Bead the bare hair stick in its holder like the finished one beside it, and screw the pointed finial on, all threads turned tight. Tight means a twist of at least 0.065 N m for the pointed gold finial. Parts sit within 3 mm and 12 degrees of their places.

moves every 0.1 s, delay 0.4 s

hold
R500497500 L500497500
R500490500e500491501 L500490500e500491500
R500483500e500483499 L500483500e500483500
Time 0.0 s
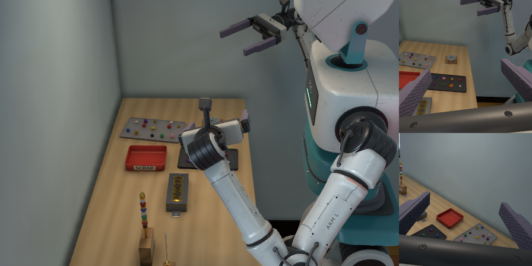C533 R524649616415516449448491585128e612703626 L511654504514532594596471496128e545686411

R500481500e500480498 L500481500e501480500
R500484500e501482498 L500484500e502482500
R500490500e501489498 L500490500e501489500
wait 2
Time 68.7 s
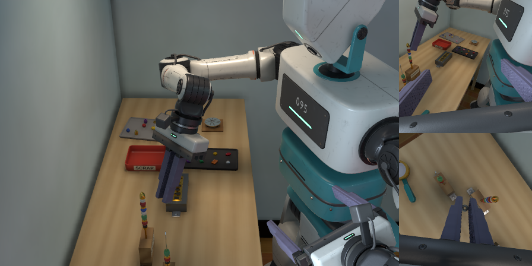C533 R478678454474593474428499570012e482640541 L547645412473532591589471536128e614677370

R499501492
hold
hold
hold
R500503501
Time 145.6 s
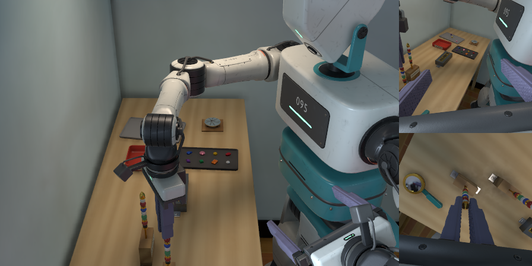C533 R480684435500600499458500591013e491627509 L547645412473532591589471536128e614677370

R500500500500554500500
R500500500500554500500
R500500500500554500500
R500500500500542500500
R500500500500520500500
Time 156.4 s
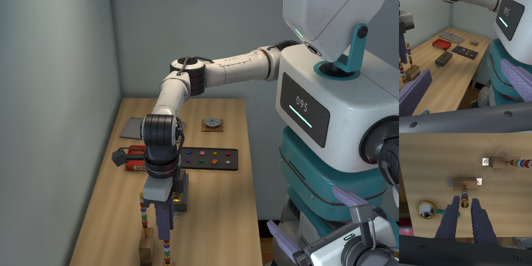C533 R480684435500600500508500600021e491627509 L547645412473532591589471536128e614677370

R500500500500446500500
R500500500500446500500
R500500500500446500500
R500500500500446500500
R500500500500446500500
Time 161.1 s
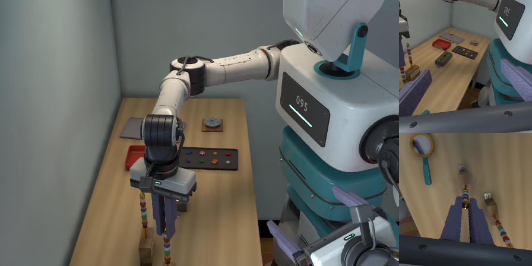C533 R480685435500600500413500549012e491626509 L547645412473532591589471536128e614677371

R500500501501554500500
R500500501501554500500
R501500500500554500500
R501500500500554500500
R500500500500554500500
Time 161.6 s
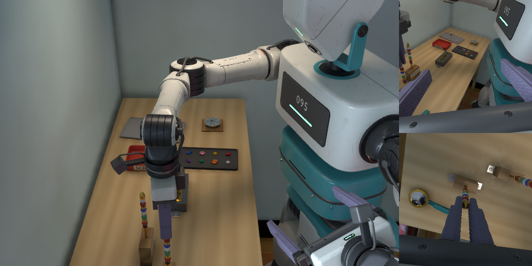C533 R480685435500600499488501599012e491627509 L547645412473532591589471536128e614677371

R500500500500554500500
R500500500500542500500
R500500500500520500500
hold
hold
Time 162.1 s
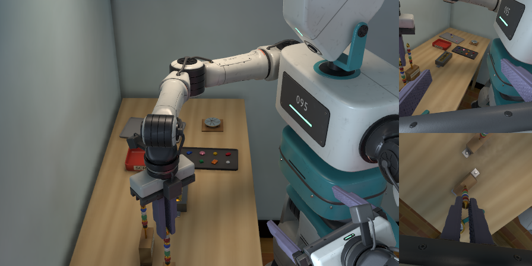C533 R480685435500600500585500552012e491627509 L547645412473532591589471536128e614677371

R500500500500500500510
R500500500500500500509
hold
hold
R500500500500498500500
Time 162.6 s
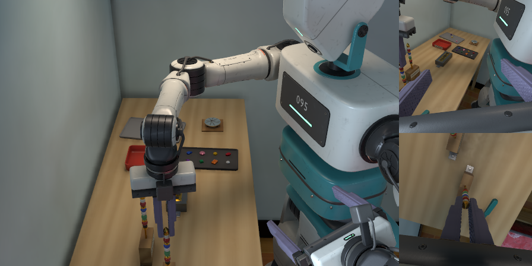C533 R480685435500600500599500516012e491627509 L547645412473532591589471536128e614677371

R500500500500492500500
R500500500500482500500
R500500500500466500500
R500500500500453500500
R500500500500448500500
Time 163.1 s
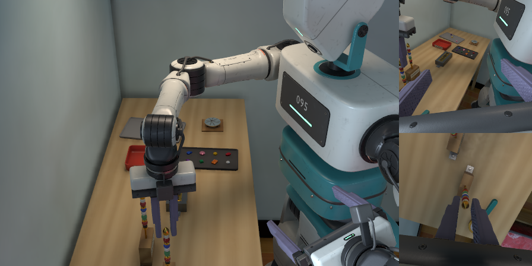C533 R480685435500600500598500519021e491627509 L547645412473532591589471536128e614677371

R500500500500446500500
R500499500500446500500
R500499500500446500500
R500500500500446500500
R500500500500446500500
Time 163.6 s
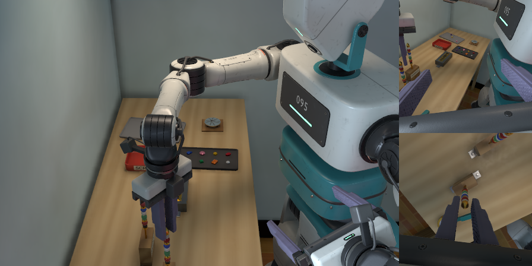C533 R480685435500600500557500582021e491627509 L547645412473532591589471536128e614677371

R500500500500446500500
R500500500500446500500
R500500500500445500500
R500500500500445500500
R500500500500446500500
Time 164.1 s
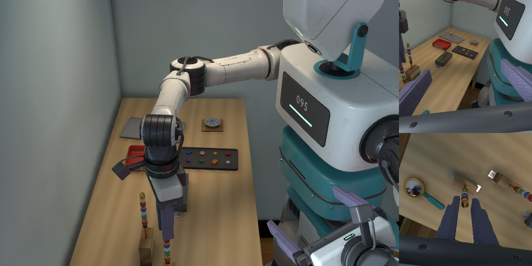C533 R480684435500600500457500590021e491626509 L547645412473532591589471536128e614677371

R500500500499446500500
R500500500500446500500
R500500500500446500500
R500500500500446500500
R500500500500446500500
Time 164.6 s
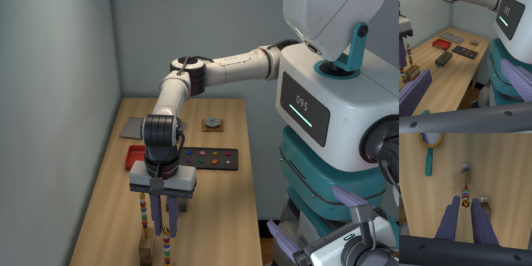C533 R480684435500600500400500508021e491626509 L547645412473532591589471536128e614677371

R500500500500446500500
R500500500501446500500
R500500500501446500500
R500500500500446500500
R499500500500446500500
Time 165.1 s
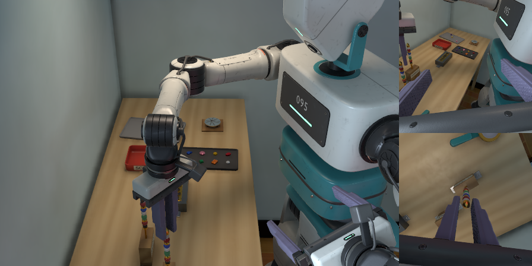C533 R480684435500600500443499418021e491626510 L547645412473532591589471536128e614677371

R500500500500446500500
R500500500501446500500
R500500500501450500500
R500500500500469500500
hold
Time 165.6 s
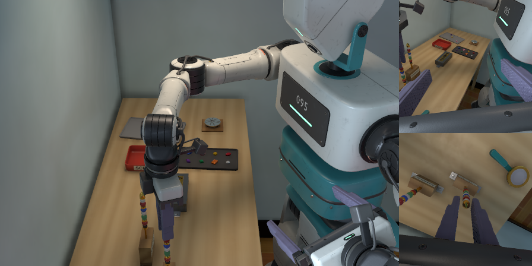C533 R480684435500600500533500405021e491626510 L547645412473532591589471536128e614677371

R500500500500499500500
R500500500500500500479
hold
hold
hold
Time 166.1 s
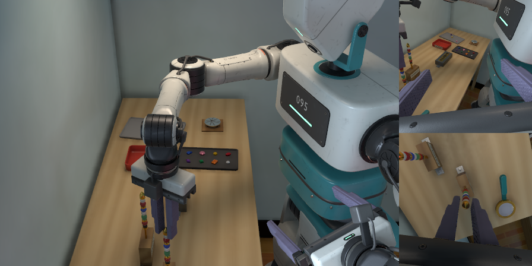C533 R480684435500600500585500448021e491626509 L547645412473532591589471536128e614677371

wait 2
R500500500500501500500
R500500500500508500500
R500500500500518500500
R500500500500534500500
R500500500500547500500e500504499
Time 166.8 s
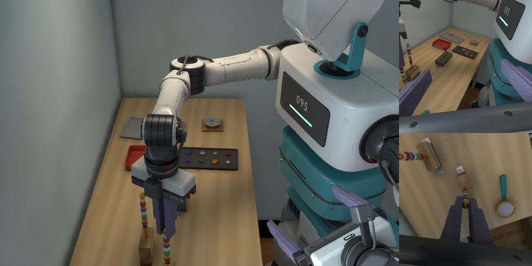C533 R480684435500600500585500448012e491626509 L547645412473532591589471536128e614677371

R500500500500552500500
R500500500500554500500
R500500500500554500500
R500500500500554500500
R500500500500554500500
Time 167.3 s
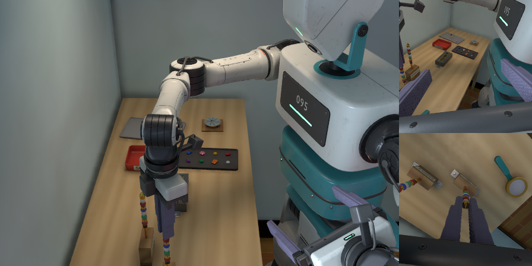C533 R480684435500600500550500414012e491627509 L547645412473532591589471536128e614676371

R500500500500554500500
R500500500500554500500
R500500501500554500500
R500500501500554500500
R500500500500555500500
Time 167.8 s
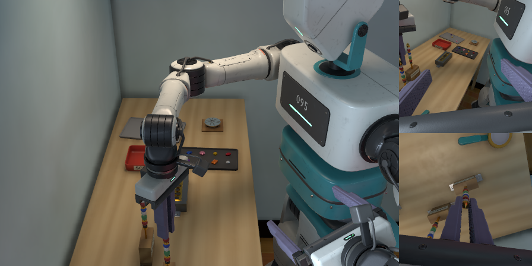C533 R480684435500600500442500418012e491627509 L547645412473532591589471536128e614676371

R500500500500555500500
R501500500500554500500
R501500500500554500500
R500500500500554500500
R500500500500554500500
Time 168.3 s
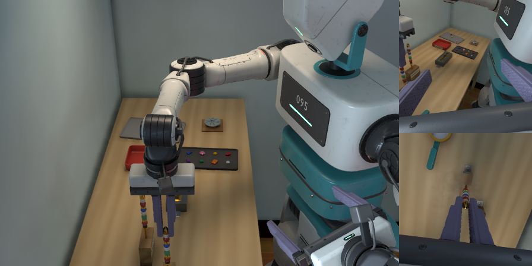C533 R480684435500600500400500499012e491627509 L547645412473532591589471536128e614676371

R500500500500554500500
R501500500500554500500
R501500500500554500500
R501500500500554500500
R501500500500555499500e500504499
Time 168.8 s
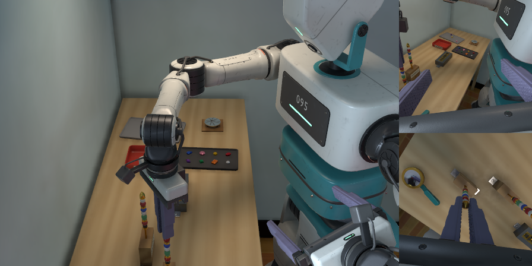C533 R480685435500600500458500591012e491627510 L547645412473532591589471536128e614676371

R501500500500555499500
R501500500500554500500
R501500500500554500500
R501500500500551499500
R501500500500531499500
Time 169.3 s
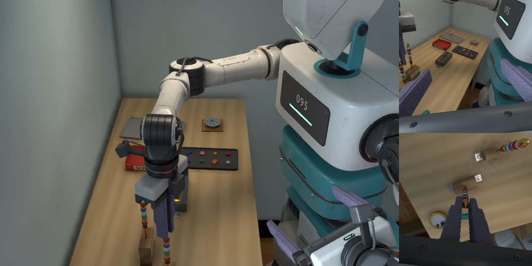C533 R480685436500600500557500582013e491627510 L547645412473532591589471536128e614676371

R501500500501511500500
hold
R501500500500500500500
hold
hold
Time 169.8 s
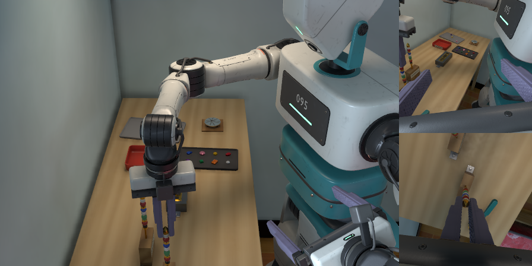C533 R480685435500600500599500517012e491627509 L547645412473532591589471536128e614676371

R501500500500500499510
R501500500500500499509
hold
hold
R499500500500498500500
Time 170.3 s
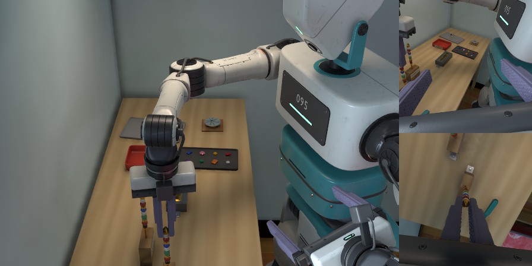C533 R480685435500600500599500516012e491627509 L547645412473532591589471536128e614676371

R499500500500492500500
R500500500500483500500
R500500500500468500500
R500500500500455500500
R500500500500450500500
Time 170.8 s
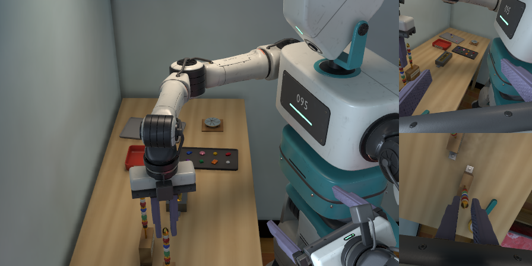C533 R480685435500600500598500519021e491627509 L547645412473532591589471536128e614676371

R500500500500449500500
R500500500500449500500
R500500500499450500500
R500500500499450500500
R500500500500449500500
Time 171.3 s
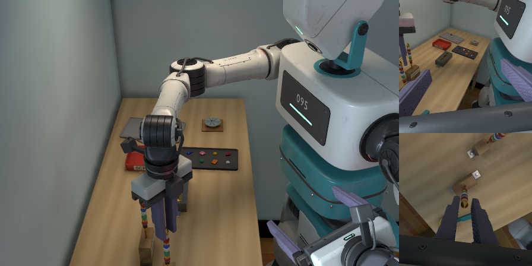C533 R480685435500600500559499581021e491627509 L547645412473532591589471536128e614676371

R499500500500449500500
R500500500500449500500
R500500500500449500500
R500500500500453500500
R500500500500471500500
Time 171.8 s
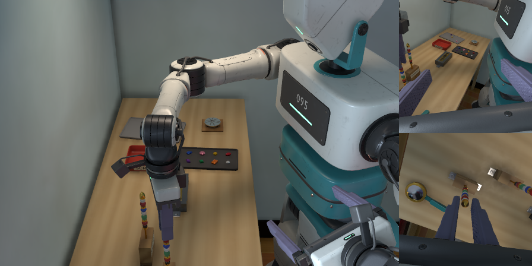C533 R480685435500600500466500594021e491627509 L547645412473532591589471536128e614676371

R500500500500490500500
hold
R500500500500500500479
hold
hold
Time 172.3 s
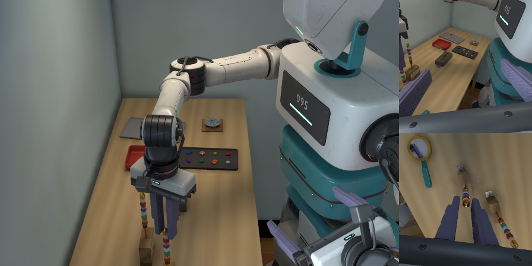C533 R480685435500600500411500546021e491626509 L547645412473532591589471536128e614676371

hold
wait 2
R500500500500502500500
R500500500500509500500
R500500500500518500500
R500500500500532500500
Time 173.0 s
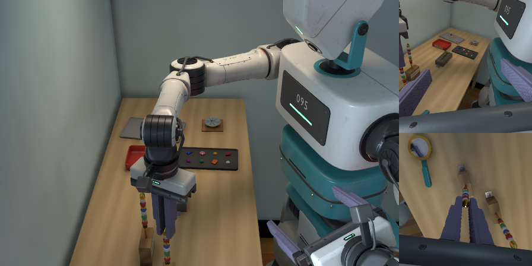C533 R480685435500600500411500545012e491626509 L547645412473532591589471536128e614676371

R501500500500544500500
R500500500500550500500
R500500500500551500500
R500500500500551500500e500504500
R500500501500551501500
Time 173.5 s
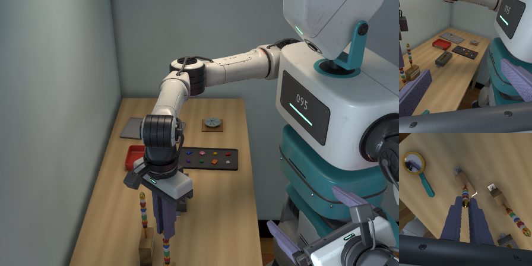C533 R480685435500600500434500575013e491626509 L547645412473532591589471536128e614676371

R500500500500551500500
R499500500500552500500
R500500500500552500500
R500500501501551500500
R500500501501551500500
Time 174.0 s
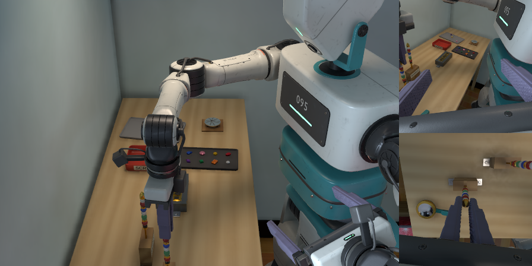C533 R480685435500600500516500599013e491627509 L547645412473532591589471536128e614676371

R500500500500548500500
R501500500500529500500
R501500500500510499500
R501500500
hold
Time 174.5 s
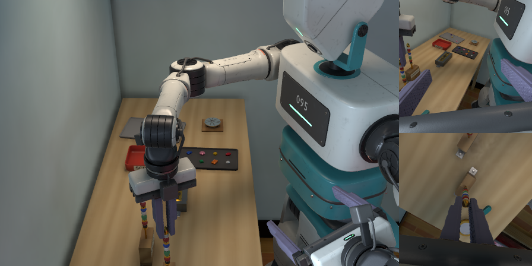C533 R480685435500600500594500533013e491627509 L547645412473532591589471536128e614676371

R500500500500499500518
hold
R500500500500500500500
hold
hold
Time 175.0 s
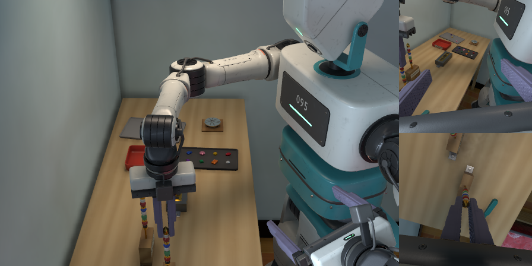C533 R480685435500600500599500516012e491627509 L547645412473532591589471536128e614676371

hold
R500492500500500500530
R500483501
R502476502498495503500
R503473504496490505500
R505479509496488505500
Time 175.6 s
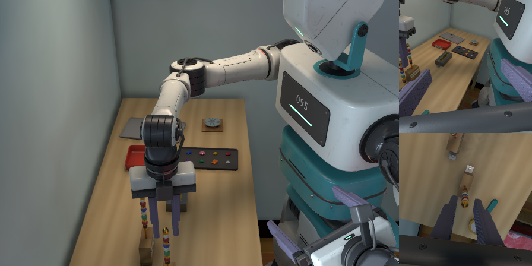C533 R480684435500600500599500517040e491627509 L547645412473532591589471536128e614676371

R508487513496487505500
R511493515495485506500
R513496517495485507500
R513497518495485507500
R514497519495485506500
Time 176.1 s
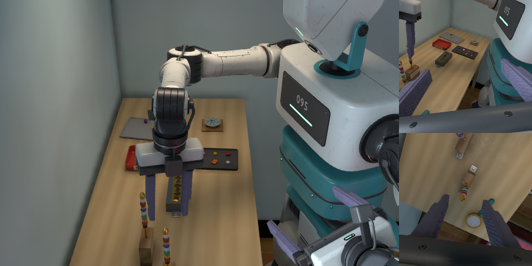C533 R482672438493600494595508531060e489621514 L547645412473532591589471536128e614676371

R514498518495487505500
R513498517497489504500
R510498513498492503500
R507499510499495502500
R504500506
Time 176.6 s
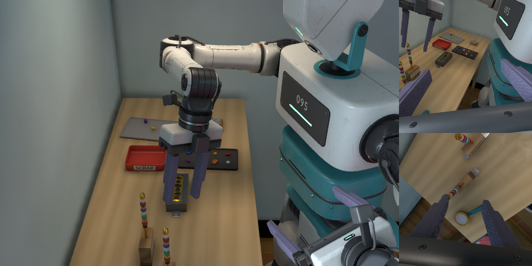C533 R489670448484597480580525555060e483622531 L547645412473532591589471536128e614676371

hold
hold
hold
hold
hold
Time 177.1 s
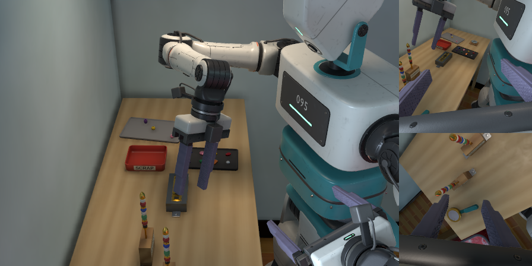C533 R493669454481595475572531562060e482622540 L547645412473532591589471536128e614676371

hold
hold
hold
hold
hold
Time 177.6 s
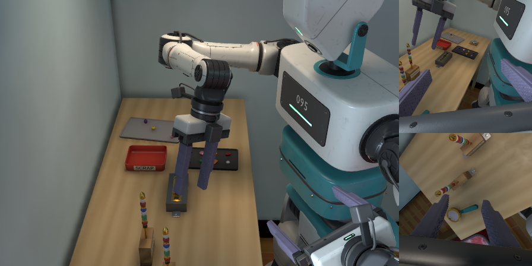C533 R493669454482595475573530562060e482622540 L547645412473532591589471536128e614676371

hold
hold
hold
hold
hold
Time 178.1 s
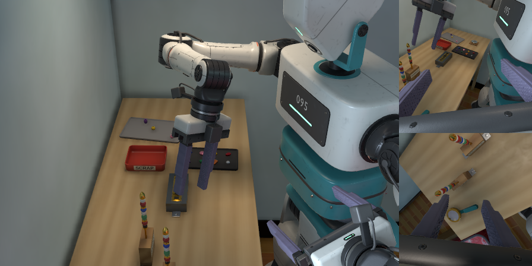C533 R493669454482595475573530562060e482622540 L547645412473532591589471536128e614676371

done
